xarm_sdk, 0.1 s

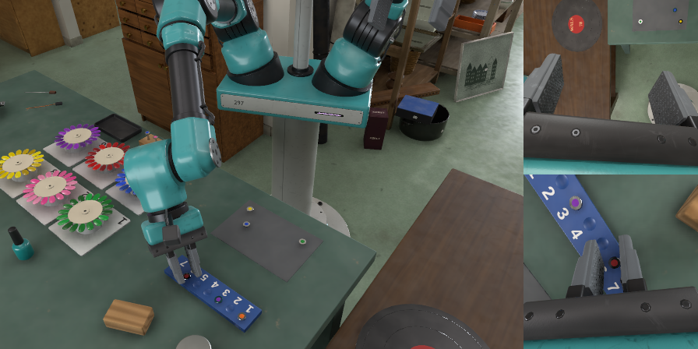R 869 -45 38, 41 37 -84, 66 -75 0, 20. L 588 252 402, 59 -13 -80, -53 -81 -26, 94. Camera 1280 195 644, -74 -19 -65, -24 97 0
right.set_servo_cartesian([868.8, -44.9, 37.5, 179.9, -33.4, 41.7])
right.set_gripper_position(182)
left.set_servo_cartesian([588.2, 252.3, 401.7, -161.8, -33.1, -43.2])
left.set_gripper_position(850)

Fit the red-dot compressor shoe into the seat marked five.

right.set_servo_cartesian([869.3, -44.6, 36.6, 179.9, -33.4, 41.7])
left.set_servo_cartesian([588.2, 252.4, 401.7, -161.8, -33.1, -43.2])
